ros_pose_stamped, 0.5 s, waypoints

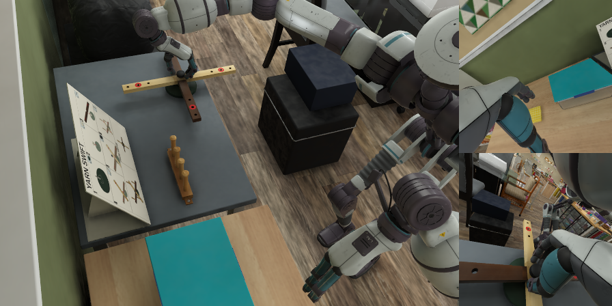R 573 -748 80, -1 0 -100, -75 66 1, 35, tips 21 30 153, 34 86 155, 10 86 155. L 765 235 345, 0 0 -100, -100 0 0, 119, tips 22 14 152, 30 -130 154, 6 -130 154. Base. Camera 1218 364 1210, -40 -47 -78, -82 57 8
right_pose: {position: {x: 0.5732, y: -0.7479, z: 0.0803}, orientation: {x: 0.411, y: -0.911, z: -0.001, w: 0.004}}
right_gripper: {position: 0.0354}
right_thumb: {thumb_x: 0.0212, thumb_y: 0.0299, thumb_z: 0.1533}
right_index: {index_x: 0.0340, index_y: 0.0857, index_z: 0.1546}
right_middle: {middle_x: 0.0096, middle_y: 0.0857, middle_z: 0.1547}
left_pose: {position: {x: 0.7653, y: 0.2346, z: 0.3450}, orientation: {x: 0.707, y: -0.707, z: -0.001, w: 0.002}}
left_gripper: {position: 0.1190}
left_thumb: {thumb_x: 0.0215, thumb_y: 0.0136, thumb_z: 0.1519}
left_index: {index_x: 0.0299, index_y: -0.1296, index_z: 0.1536}
left_middle: {middle_x: 0.0058, middle_y: -0.1301, middle_z: 0.1545}
base: {forward: 0.0000, left: 0.0000, turn_left: 0.000}

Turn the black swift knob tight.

right_pose: {position: {x: 0.5729, y: -0.7478, z: 0.0804}, orientation: {x: 0.455, y: -0.890, z: 0.001, w: 0.008}}
right_gripper: {position: 0.0353}
right_thumb: {thumb_x: 0.0204, thumb_y: 0.0294, thumb_z: 0.1528}
right_middle: {middle_x: 0.0093, middle_y: 0.0865, middle_z: 0.1549}
left_pose: {position: {x: 0.7650, y: 0.2346, z: 0.3452}, orientation: {x: 0.707, y: -0.707, z: -0.001, w: 0.002}}
